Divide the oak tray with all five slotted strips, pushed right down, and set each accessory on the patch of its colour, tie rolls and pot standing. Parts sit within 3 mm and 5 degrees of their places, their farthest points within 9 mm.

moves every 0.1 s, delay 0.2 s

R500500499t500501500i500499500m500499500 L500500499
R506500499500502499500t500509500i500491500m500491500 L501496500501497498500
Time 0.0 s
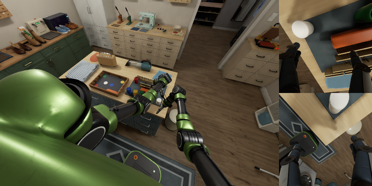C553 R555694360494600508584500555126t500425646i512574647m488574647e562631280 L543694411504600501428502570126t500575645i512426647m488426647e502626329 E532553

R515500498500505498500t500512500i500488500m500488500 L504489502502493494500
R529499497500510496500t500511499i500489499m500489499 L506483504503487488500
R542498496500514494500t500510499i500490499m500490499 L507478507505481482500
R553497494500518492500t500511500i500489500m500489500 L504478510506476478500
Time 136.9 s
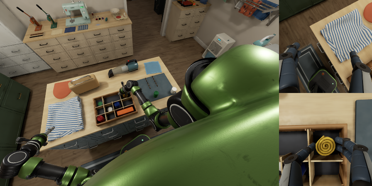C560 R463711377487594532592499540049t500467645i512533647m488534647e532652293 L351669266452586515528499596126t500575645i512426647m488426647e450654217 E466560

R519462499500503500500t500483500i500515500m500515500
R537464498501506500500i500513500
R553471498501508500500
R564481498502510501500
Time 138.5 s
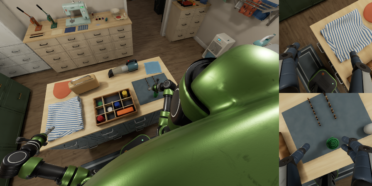C560 R539696377499591541600501500084t500449645i512550647m488550647e538653270 L351669266452586515528499596126t500575645i512426647m488426647e449654217 E466560

R503509499
hold
hold
hold
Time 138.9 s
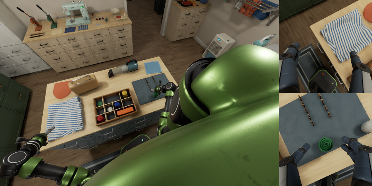C560 R543701377501591542600500498084t500449645i512550647m488550647e538653270 L351669266452586515528499596126t500575645i512426647m488426647e449654217 E466560

R499504499t500505500i500496500m500495500
R499507499
R500512498t500505500i500496500m500495500
R500514498t500505500i500496500m500495500
R500516498t500505500i500496500m500495500
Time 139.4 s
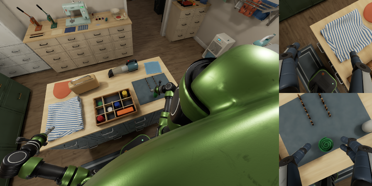C560 R543703378501591542600500498076t500453645i512547647m488546647e538653270 L351668266452586515528499596126t500575645i512426647m488426647e449654217 E466560

R500515498t500505500i500496500m500495500
R500513498t500505500i500495500m500495500
R500511499t500505500i500495500m500495500
R500508499t500505500i500495500m500495500
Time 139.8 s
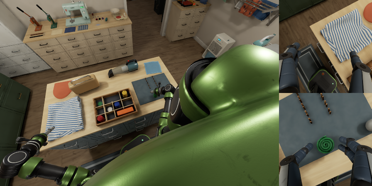C560 R543708377501591542600500498066t500459645i512543647m488540647e538653270 L351669266452586515528499596126t500575645i512426647m488426647e449654217 E466560

R500506499t500505500i500495500m500495500
Rt500505500i500495500m500495500
Rt500505500i500495500m500495500
Rt500505500i500495500m500495500
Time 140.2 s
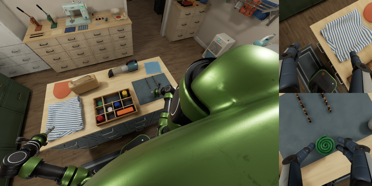C560 R543711377501591542600500498054t500465645i512537647m488535647e538653270 L351669266452586515528499596126t500575645i512426647m488426647e449654217 E466560

Rt500502500i500495500m500495500
Rt500499500i500494500m500500499
Ri500494500
Rt500503499i500499499m500498499
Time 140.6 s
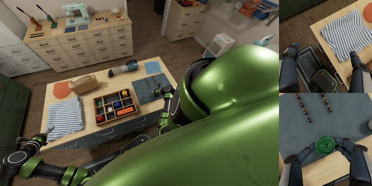C560 R543711377501591542600500498047t500467646i512531647m488532647e538653270 L351669266452586515528499596126t500575645i512426647m488426647e449654217 E466560

Rt500509499i500497499m500494500
Rt500513497i500494498m500491499
R500499499i500492498m500491499
R500492499i500491498m500490498
